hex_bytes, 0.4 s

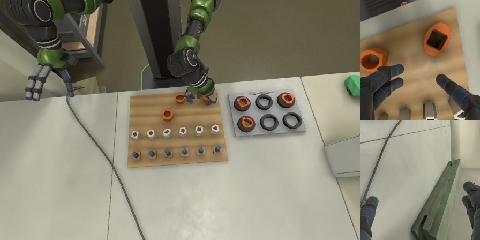R -436 487 282, -15 53 -84, -10 -85 -52, 126, tips 0 -75 146, 12 74 147, -12 74 147. L 45 672 337, -2 100 1, 94 2 -33, 49, tips 0 34 146, 12 -33 147, -12 -33 146. Base. Camera 742, -5 93 35, 100 6 0

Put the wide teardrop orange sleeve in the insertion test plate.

80080080080080080000080080080080080080080080080080F4B88527F6813A9C9BA800800800800800800800800800800800800
